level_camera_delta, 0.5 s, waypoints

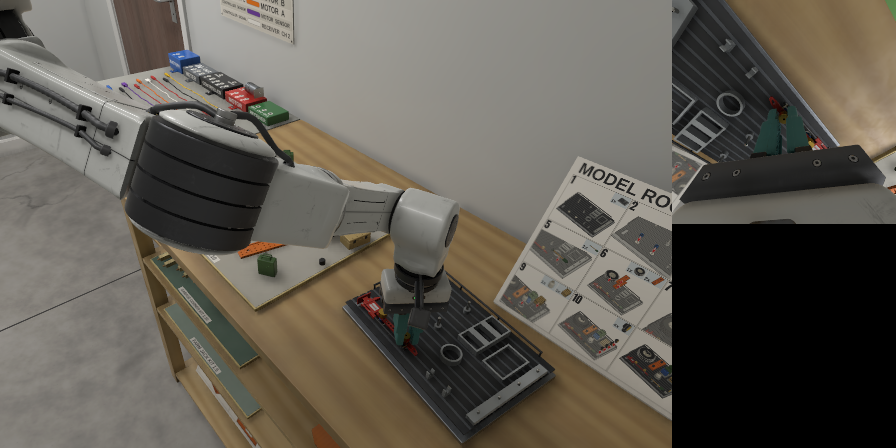R 133 595 500, 0 100 0, -100 0 -7, 13. Base. Camera 649, 2 60 80, 100 -3 0

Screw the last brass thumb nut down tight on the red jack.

R500500500501626499487 B500500500
